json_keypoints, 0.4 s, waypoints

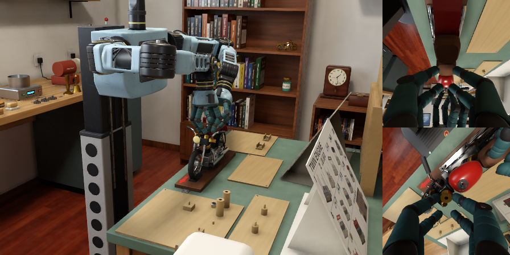R 351 -75 982, 11 -9 -99, 65 76 0, 18, tips 18 -17 132, 19 18 132, -19 16 131, -19 -15 131. L 338 46 972, 1 -62 -79, 100 0 1, 22, tips 18 19 130, 19 -20 130, -19 -13 128, -19 13 128. Base. Camera 803 -1242 1370, -38 88 -29, 91 40 2
{"right": {"points": [338.6, -63.9, 1101.2, 338.9, -89.0, 982.3, 363.8, -60.0, 982.4], "thumb": [18.2, -16.9, 131.6], "index": [18.6, 17.6, 131.5], "middle": [-18.6, 16.1, 131.1], "ring": [-18.6, -15.0, 130.8]}, "left": {"points": [337.0, 119.9, 1066.0, 359.2, 45.9, 971.9, 317.2, 45.7, 971.5], "thumb": [18.4, 18.5, 129.8], "index": [18.6, -19.7, 129.9], "middle": [-18.6, -12.8, 128.4], "ring": [-18.6, 12.9, 128.4]}, "base": [0.0, 0.0, 0.000]}

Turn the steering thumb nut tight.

{"right": {"points": [338.6, -65.1, 1100.2, 328.8, -81.0, 981.2, 348.9, -81.3, 981.3], "thumb": [18.2, -1.0, 124.3], "index": [18.6, -6.4, 120.8], "middle": [-18.6, -5.1, 121.2], "ring": [-18.6, 7.3, 120.9]}, "left": {"points": [338.3, 119.4, 1060.6, 351.7, 45.6, 965.9, 324.8, 45.7, 965.9], "thumb": [18.3, 14.6, 129.2], "index": [16.6, -13.6, 128.4], "middle": [-18.6, -12.5, 128.3], "ring": [-18.6, 12.5, 128.2]}, "base": [-0.2, 0.0, 0.000]}
